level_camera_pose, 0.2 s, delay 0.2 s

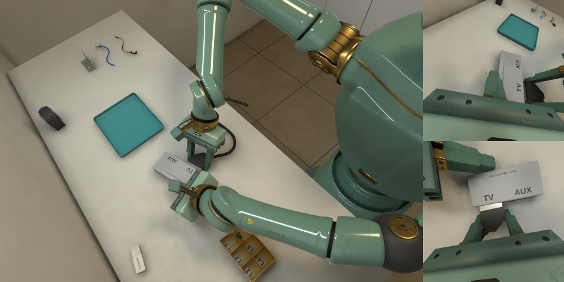R -110 678 346, -22 91 -34, -85 -1 53, 46. L -171 664 268, -67 56 48, 55 -6 83, 0. Camera 695, -10 85 51, 99 11 0
R472670337478591466415499553046 L457666317433556548555494583000

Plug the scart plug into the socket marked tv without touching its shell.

R470670333478591466415499553036 L458667319433557548555494583000
